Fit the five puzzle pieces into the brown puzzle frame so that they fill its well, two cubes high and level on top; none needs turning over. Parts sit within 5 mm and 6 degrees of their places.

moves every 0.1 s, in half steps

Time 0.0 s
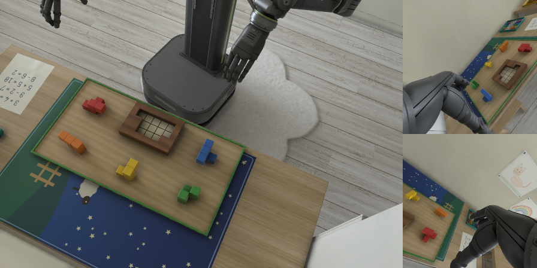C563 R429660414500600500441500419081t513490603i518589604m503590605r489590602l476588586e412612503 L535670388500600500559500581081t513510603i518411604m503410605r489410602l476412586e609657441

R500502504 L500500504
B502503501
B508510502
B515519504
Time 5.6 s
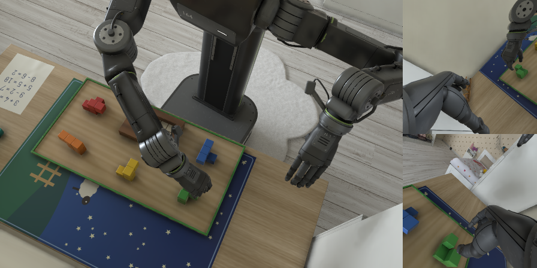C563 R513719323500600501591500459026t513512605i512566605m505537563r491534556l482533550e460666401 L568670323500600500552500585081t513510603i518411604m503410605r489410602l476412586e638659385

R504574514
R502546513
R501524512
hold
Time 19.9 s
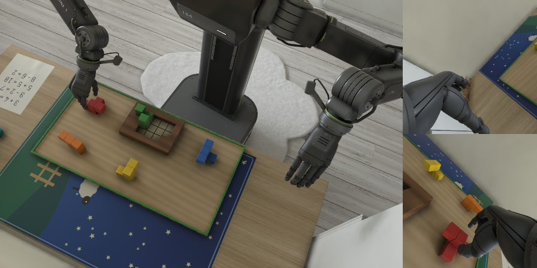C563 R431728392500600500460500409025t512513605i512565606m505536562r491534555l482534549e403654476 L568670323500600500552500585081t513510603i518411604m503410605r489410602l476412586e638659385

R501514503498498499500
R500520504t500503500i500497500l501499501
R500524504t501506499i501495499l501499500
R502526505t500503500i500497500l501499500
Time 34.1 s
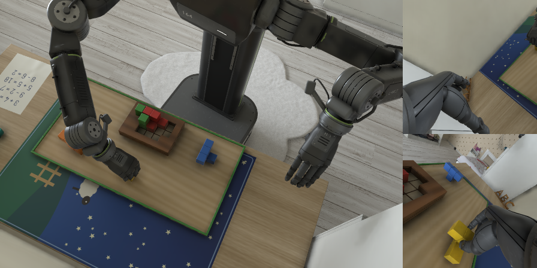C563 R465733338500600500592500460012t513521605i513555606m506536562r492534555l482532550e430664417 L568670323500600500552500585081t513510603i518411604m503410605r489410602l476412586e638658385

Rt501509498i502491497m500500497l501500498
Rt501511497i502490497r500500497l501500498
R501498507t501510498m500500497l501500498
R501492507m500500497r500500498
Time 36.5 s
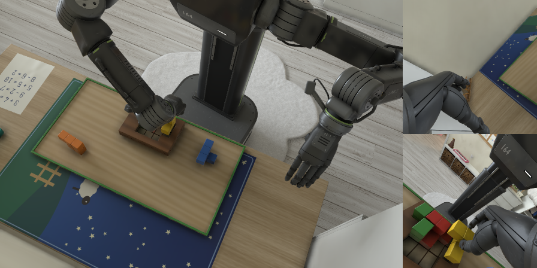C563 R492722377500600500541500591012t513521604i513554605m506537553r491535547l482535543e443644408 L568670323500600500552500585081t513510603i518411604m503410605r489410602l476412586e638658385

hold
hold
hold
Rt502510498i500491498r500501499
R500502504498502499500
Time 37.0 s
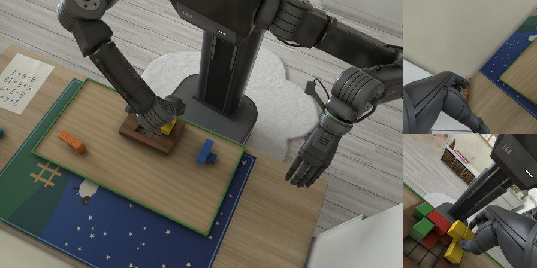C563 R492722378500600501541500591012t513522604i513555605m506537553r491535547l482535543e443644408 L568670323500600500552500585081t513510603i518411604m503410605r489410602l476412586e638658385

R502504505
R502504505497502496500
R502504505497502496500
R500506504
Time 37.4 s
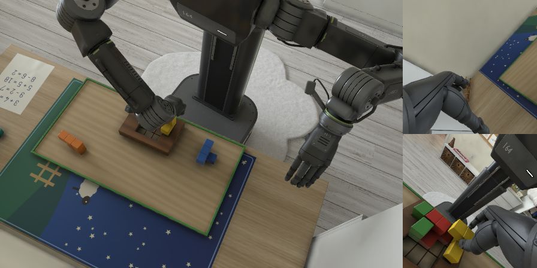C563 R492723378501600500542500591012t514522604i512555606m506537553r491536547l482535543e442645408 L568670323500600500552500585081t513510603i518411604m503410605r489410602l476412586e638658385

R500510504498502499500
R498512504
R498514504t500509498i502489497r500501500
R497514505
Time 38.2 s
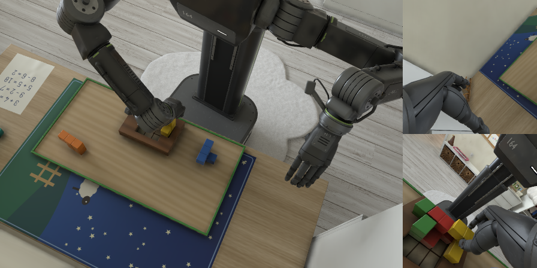C563 R492726378502600499542500591012t514522604i513555606m506537553r492536547l482535543e442647408 L568670323500600500552500585081t513510603i518411604m503410605r489410602l476412586e638658385

R500514504
R500500504 L500502504
hold
R499496502t499508498
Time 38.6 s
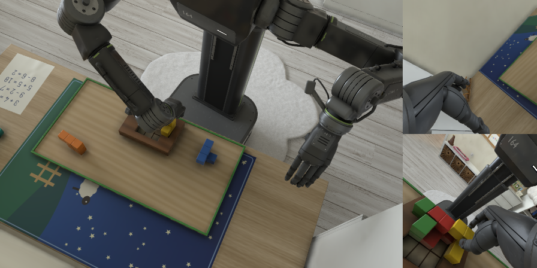C563 R492727378502600499542500591011t514523604i513556606m506537553r492536547l482535543e442648408 L568670323500600500552500585081t513510603i518411604m503410605r489410602l476412586e638658385

hold
hold
hold
hold
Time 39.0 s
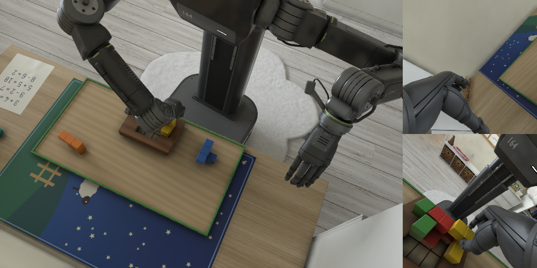C563 R492727378502600499542500591011t513522604i513555606m506537553r492536547l482535543e442648408 L568670323500600500552500585081t513510603i518411604m503410605r489410602l476412586e638658385

R501498503
R501494503
hold
R498496504502500501500
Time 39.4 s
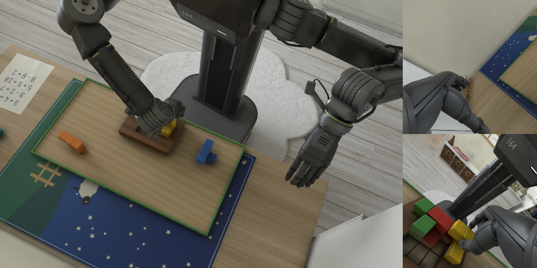C563 R492726378502600499542500591012t513522604i513555606m506537553r492536547l482535543e442647408 L568670323500600500552500585081t513510603i518411604m503410605r489410602l476412586e638658385

R498500504
R500506504
R500512504
R500514504499500502500
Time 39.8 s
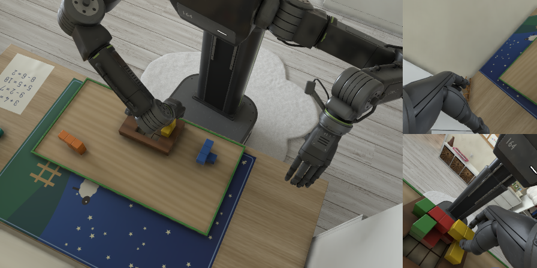C563 R492727378501600500542499591012t513522604i513555606m506537553r492536547l482535543e442648408 L568670323500600500552500585081t513510603i518411604m503410605r489410602l476412586e638658385

R500516504
R500516504
R500498504 L500502504
R499494502
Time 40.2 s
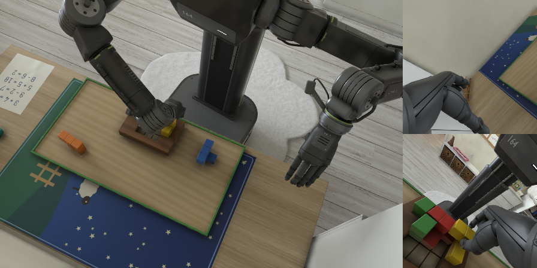C563 R492727378501600500542500591011t513523604i513556606m506537553r492536547l482535543e442649408 L568670323500600500552500585081t513510603i518411604m503410605r489410602l476412586e638658385

hold
L500500504
hold
hold
R500496504
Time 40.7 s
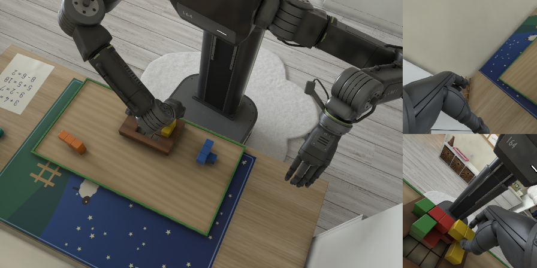C563 R492727378501600500542500591011t513522604i513555606m506537553r492536547l482535543e442648408 L568671323500600500552500585081t513510603i518411604m503410605r489410602l476412586e638658385

R500492504
R500488504
R500486504
hold
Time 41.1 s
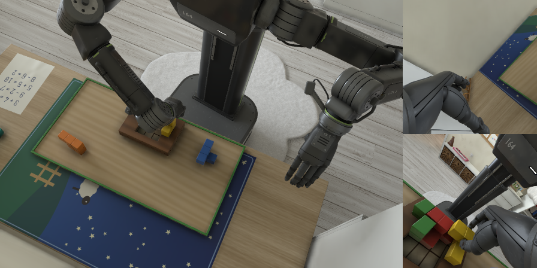C563 R492725378501600500542500591012t512522604i513555606m506537553r492536547l482535543e442647408 L568671323500600500552500585081t513510603i518411604m503410605r489410602l476412586e638658385

hold
hold
hold
hold
R498500504504500497500e521512486
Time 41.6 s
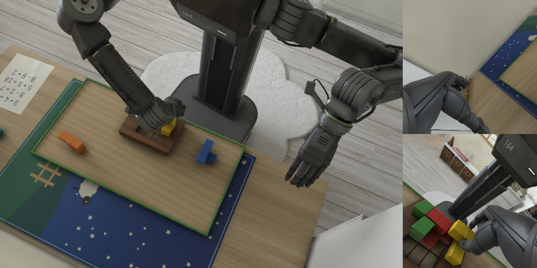C563 R492724378501600500542500591012t512522604i513555606m506537553r492536547l482535543e442647408 L568671323500600500552500585081t513510603i518411604m503410605r489410602l476412586e638658385

R498500504508500497500e530508482
R498502504514498496500e543498478
R499502502514498496500e548494478
R499504502
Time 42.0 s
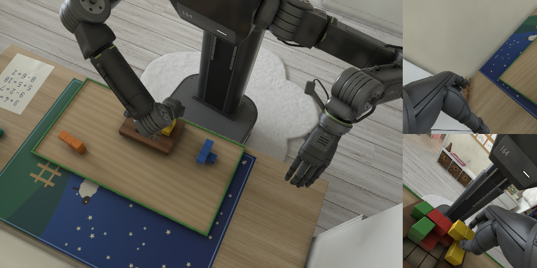C563 R492725378503600507542493591012t512522604i513555606m506537553r492536547l482535543e445644406 L568671323500600500552500585081t513510603i518411604m503410605r489410602l476412586e638658385

R499508502
R497512505t502509498
R497514505
R500516504
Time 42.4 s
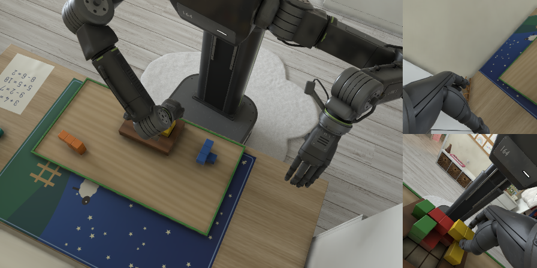C563 R491726378504600508541491591012t513522604i513555606m506537553r492536547l482535543e447644406 L568671323500600500552500585081t513510603i518411604m503410605r489410602l476412586e638658385

R500516504
R502516505
R502516505
R502514505
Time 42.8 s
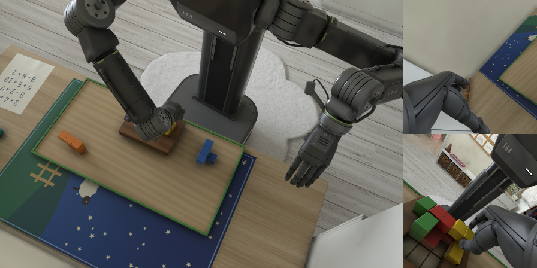C563 R492729378504600508541491591012t514522604i513555606m506537553r492536547l482535543e448646405 L568671323500600500552500585081t513510603i518411604m503410605r489410602l476412586e638658385

R500514504e509540491
hold
hold
hold
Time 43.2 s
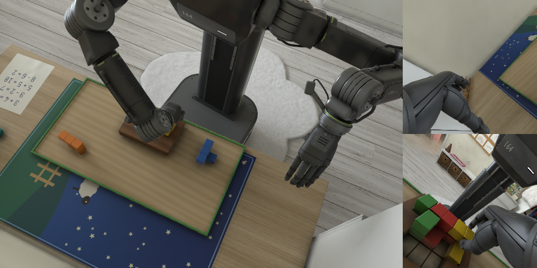C563 R492730378503600508541491591012t514522604i513555606m506537553r492536547l482535543e447648405 L568671323500600500552500585081t513510603i518411604m503410605r489410602l476412586e638658385

hold
Rt500507498i501492498
Rt500502500i500497500
Rt500499500i500501500
Rt500499500i500501500
Rt500498500i500502500
Rt500498500i500502500
Rt500495500i500506500m500500501r500499501l500500501
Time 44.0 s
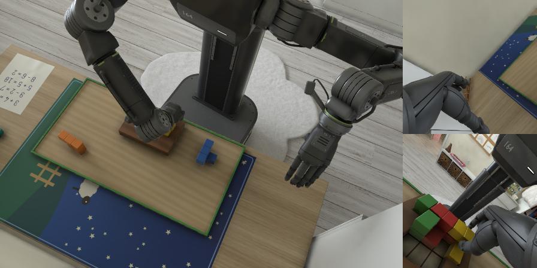C563 R492730378503600508541492591016t513519605i513557606m506537553r492536547l482535543e447648405 L568671323500600500552500585081t513510603i518411604m503410605r489410602l476412586e638658385

Rt500497500m500499505r500500503l500499503
Rm500498506r500499504
Rt499500500i500501499m500499506r500497504l500499504
Rm500500505r500498503l500499503
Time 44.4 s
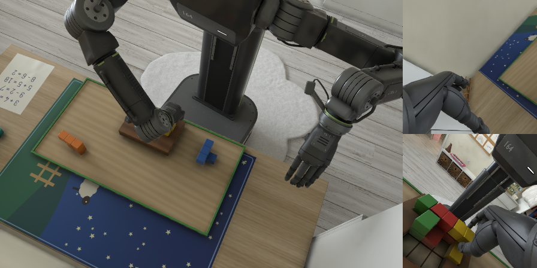C563 R492730378503600508541491591020t513516605i513562606m506536559r492535551l482534546e447648405 L568671323500600500552500585081t513510603i518411604m503410605r489410602l476412586e638658385

Rr500499504l501499503
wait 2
Rl500500501
hold
R500500504
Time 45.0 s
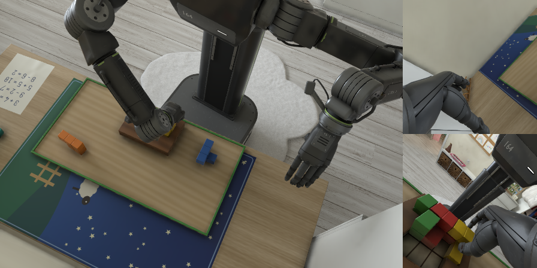C563 R492730378503600508541491591020t512516605i513562605m506536562r492534555l482533550e447648405 L568671323500600500552500585081t513510603i518411604m503410605r489410602l476412586e638658385

R500494504
R502486505500502500500t500497500i500503500
R504476502500508500500
R508472497500514500500t500497500
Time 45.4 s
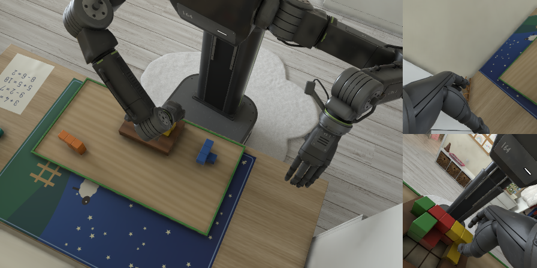C563 R492727377504600508543492590024t512514605i513565605m506536562r492534555l482533550e447647406 L568671323500600500552500585081t513510603i518411604m503410605r489410602l476412586e638658385

R516478491497528501500
R527488483497544501500e493530501
R539496473496562503500e484548505
R549500467496578503500e478560507
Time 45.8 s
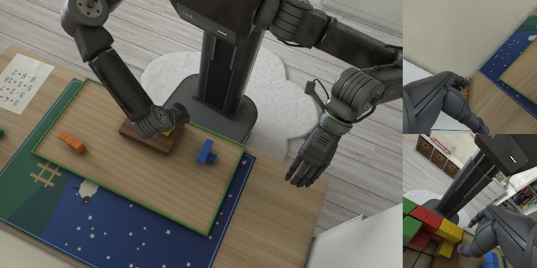C563 R497725374504600505564493576025t512513605i513565605m506536562r492534555l482533550e444648407 L568671323500600500552500585081t513510603i518411604m503410605r489410602l476412586e638659385

R555500461496590503500e474568511 Le487484477
R561500457496598503500e478566511
R563500454496602503500e487548507
R564500452496602503500e504520497
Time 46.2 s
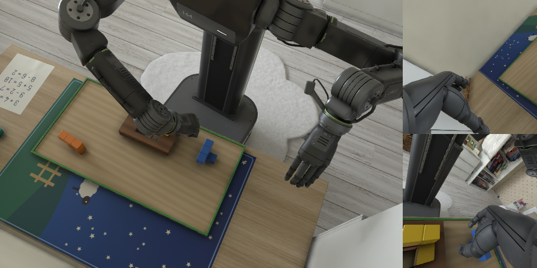C563 R506725366503600502594497533025t512513605i513565605m506536562r492534555l482533550e439655409 L568671323500600500552500585081t513510603i518411604m503410605r489410602l476412586e638658385

R564500455496600503500e520490488
R564498457496596503500e535466480
R556498462496588503500
R549498467496576503500e554462474
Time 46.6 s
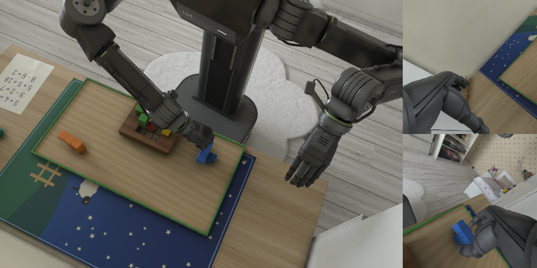C563 R516725358501600500598500482025t512513605i513565605m506536562r492534555l482533550e443648407 L568671323500600500552500585081t513510603i518411604m503410605r489410602l476412586e638658385

R537500477497558501500
R528502485497540501500
R517506493e519514490
R511512501500512500500e506532492
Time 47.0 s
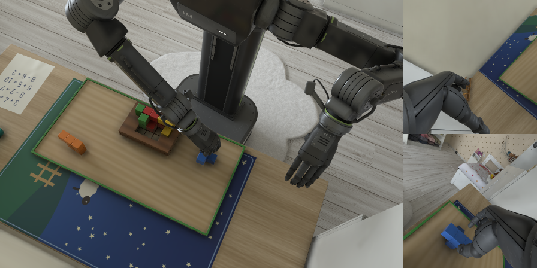C563 R520726355500600500592500461025t512513605i513565605m506536562r492534555l482533550e450640405 L568671323500600500552500585081t513510603i518411604m503410605r489410602l476412586e638658385

Re497544494
hold
R503502504
R503500504497500501500
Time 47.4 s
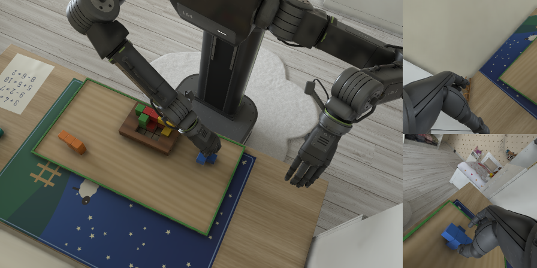C563 R520727355500600501591500459025t512513605i513565605m506536562r492534555l482533550e451641405 L568671323500600500552500585081t513510603i518411604m503410605r489410602l476412586e638658385

hold
R502500505
hold
R502504505
R502506505e491548495
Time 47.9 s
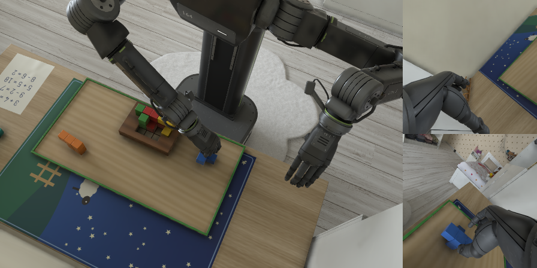C563 R520727355500600500591500459025t512513605i513565605m506536562r492534555l482533550e451641405 L568671323500600500552500585081t513510603i518411604m503410605r489410602l476412586e638658385

R502512505e488554496
R502518505t500503500i500498500e488560496
R503522506t500505500i500497500e488562498
R503522506t501508499i501493500m500500498r500501498l500500498e490562497
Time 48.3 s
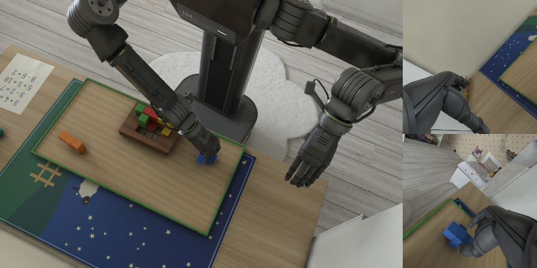C563 R520730355500600500591500459022t512515605i513564605m506536562r492534555l482533550e450645404 L568671323500600500552500585081t513510603i518411604m503410605r489410602l476412586e638658385

R503520506t500504500i500497500m500501501r500500501l501500500e489560499
R502514505t500504500i500496500r500500501e488556501
Ri499497500l500500501e491552500
R502504505t500504500i500496500
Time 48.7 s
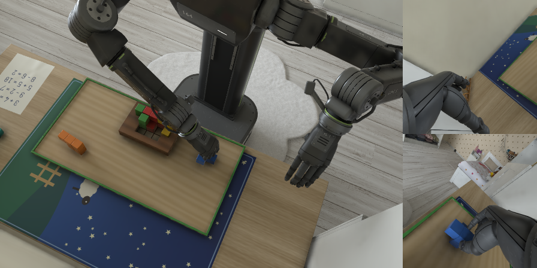C563 R520732355500600500591500459015t513521604i513559605m506537563r492534555l482533550e449649404 L568671323500600500552500585081t513510603i518411604m503410605r489410602l476412586e638658385

Rt500504500i500496500
Rt500499500i500496500
Rt500503499i500497499m500500499
Rt501508498i501493498m500500497r500500498l500501498
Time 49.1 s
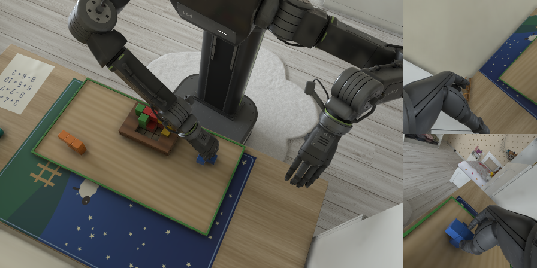C563 R520733355500600500591500459013t513521605i513556605m506537563r492534555l482533550e449649404 L568671323500600500552500585081t513510603i518411604m503410605r489410602l476412586e638658385

Rt501510498i501493498l501500498
Rm500500497r500500497l501500498
R503498506i501492498m500500497l501501498
R503492506r500500498l501500498
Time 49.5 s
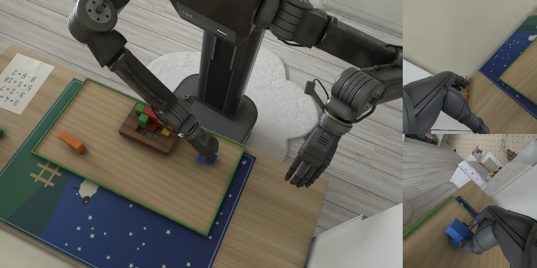C563 R520733355500600500591500459011t513523604i513556605m506537558r492534552l483533547e449649404 L568671323500600500552500585081t513510603i518411604m503410605r489410602l476412586e638658385

R503484506m500500497r500500498l500500498e489532503
R498460508499504502500e480520508
R494434511499508502500m500500497r500500498l500500498e478492511
R485414515499520502500e475458518
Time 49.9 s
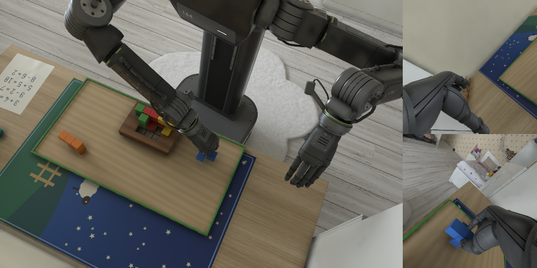C563 R520726355500600500590500457011t513523604i513556605m506537555r492534550l482533545e447647405 L568671323500600500552500585081t513510603i518411604m503410605r489410602l476412586e638658385

R474410523500534500500m500500498r500500498l500501498e471442525
R459426530500554500500e460450533
R445450539500572500500e443478540
R432472543500588500500t500509498m500501499r500501499l500501499e430510542
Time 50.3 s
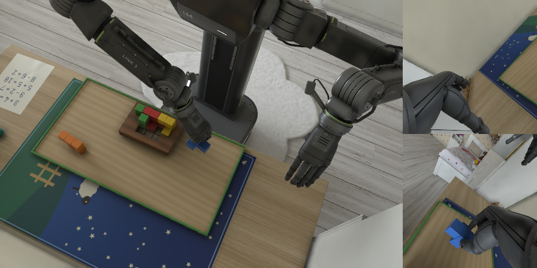C563 R512714359499600500574501432011t513523604i513556605m506537554r492534549l482534544e441635411 L568671323500600500552500585081t513510603i518411604m503410605r489410602l476412586e638658385

R423486543498600499500e432532539
R419496546496604498500e444534534
R418500547496608498500e459532526
R418502547498606499500r499501499e472524519
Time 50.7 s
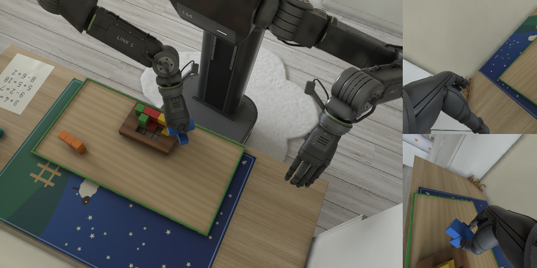C563 R499713366500600500525500403012t512523604i513556605m506538553r492535548l482535543e430639418 L568671323500600500552500585081t513510603i518411604m503410605r489410602l476412586e638658385

R419502546500604500500e488508510
R426502542500594500500e497490505
R435504538501582503500e514474496
R449504532501564503500e519466494
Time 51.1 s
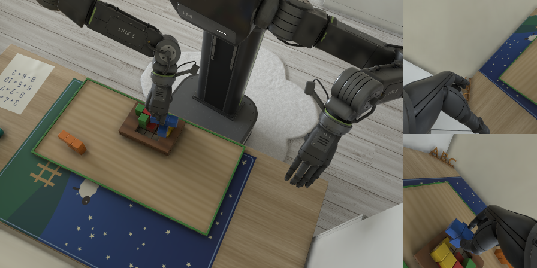C563 R488713371501600499475499403012t512523604i513556605m506538553r491535547l482535543e428638420 L568671323500600500552500585081t513510603i518411604m503410605r489410602l476412586e638658385

R464508526501546503500e523464492
R479512518501528503500e523472490
R489516512e519482490
R496514507502506501500e514494491
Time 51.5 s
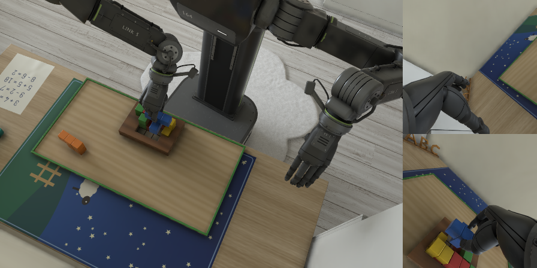C563 R484714374500600499460499408012t512523604i513556605m506538553r491535547l482535543e432632419 L568671323500600500552500585081t513510603i518411604m503410605r489410602l476412586e638658385

R497510505
R500506504502502501500
hold
R500502504
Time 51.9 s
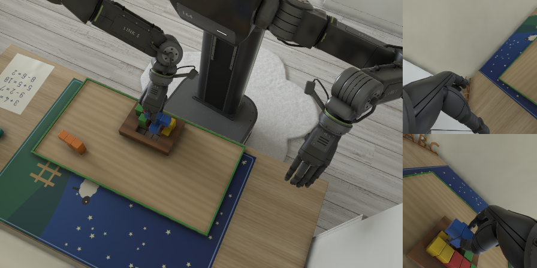C563 R484715374500600499459499409012t512523604i513556605m506538553r491535547l482535543e433632418 L568671323500600500552500585081t513510603i518411604m503410605r489410602l476412586e638659385

hold
hold
hold
R502502505
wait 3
R500504504500502496500
R500508504
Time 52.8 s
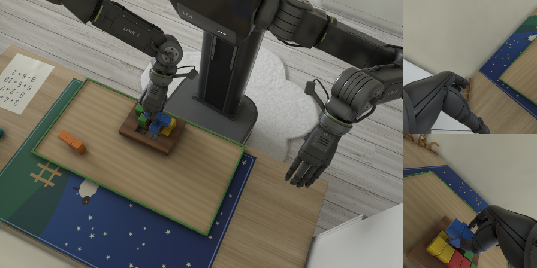C563 R484715374501600500459500409012t512523604i513556605m506538553r491535547l482535543e433632418 L568671323500600500552500585081t513510603i518411604m503410605r489410602l476412586e638659385

R500512504
R500514504
R500514504
R500514504
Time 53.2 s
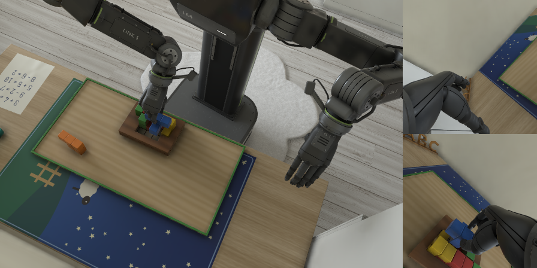C563 R484717374502600500458500409012t512523604i513556605m506538553r491535547l482535543e432634418 L568671323500600500552500585081t513510603i518411604m503410605r489410602l476412586e638659385

R500514504
R500516504
R500516504
R500516504
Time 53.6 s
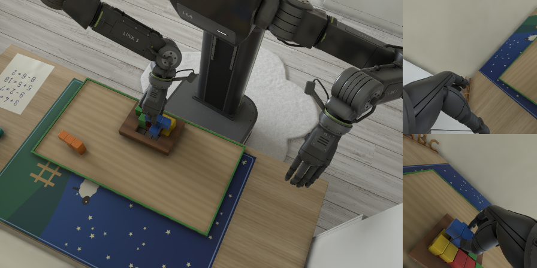C563 R484719374502600500458500409012t512523604i513556605m506538553r491535547l482535543e432635418 L568671323500600500552500585081t513510603i518411604m503410605r489410602l476412586e638659385

R502514505
R502514505
R501514503
R501516503
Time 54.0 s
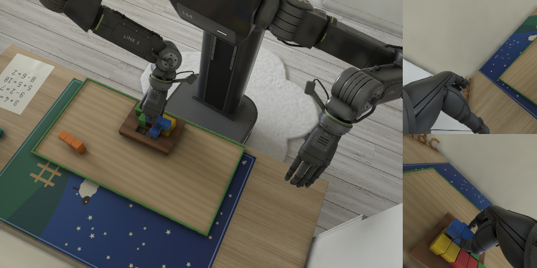C563 R484721374502600500459500409012t512523604i513556605m506538553r491535547l482535543e432637417 L568671323500600500552500585081t513510603i518411604m503410605r489410602l476412586e638659385

R500516504
R502516505t502509498r500501500
R501516507
R502514505
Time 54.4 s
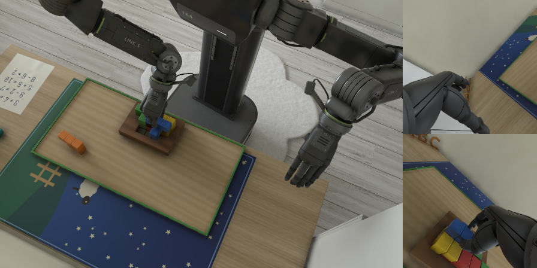C563 R484724374502600500459500409012t513523604i513556605m506538553r491536547l482535543e432639416 L568671323500600500552500585081t513510603i518411604m503410605r489410602l476412586e638659385

R500514504e503510495
R500514504e505510494
R500516504
R500514504
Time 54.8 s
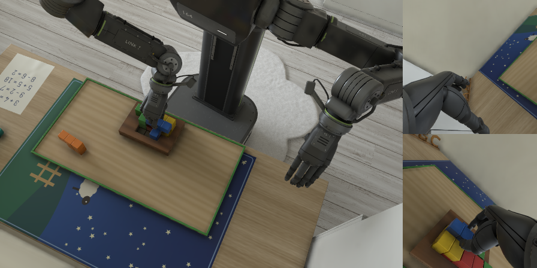C563 R484726374502600500459500409012t513523604i513556605m506538553r491536547l482535543e433640415 L568671323500600500552500585081t513510603i518411604m503410605r489410602l476412586e638658385

hold
hold
hold
Rt500504499i501496499
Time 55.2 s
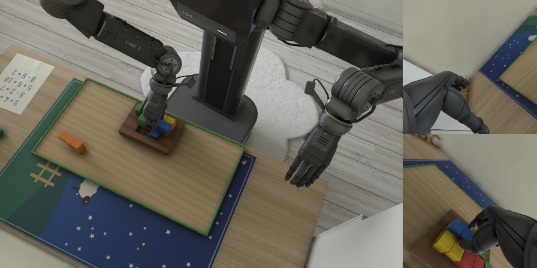C563 R484726374502600500459500409012t513523604i513556605m506538553r491536547l482535543e433641415 L568671323500600500552500585081t513510603i518411604m503410605r489410602l476412586e638658385

Rt501500500i500499500
Rt500499500i500501500
Rt500498500i500501500
Rt500497500i500502500
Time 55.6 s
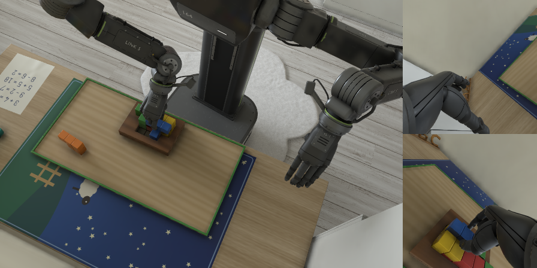C563 R484726374502600500459500409014t513522604i513558605m506538553r491536547l482535543e433641415 L568671323500600500552500585081t513510603i518411604m503410605r489410602l476412586e638658385

Rt500496500i500502500
Rt501495500i500503500
Rt501495500i500501500
Rt501496500
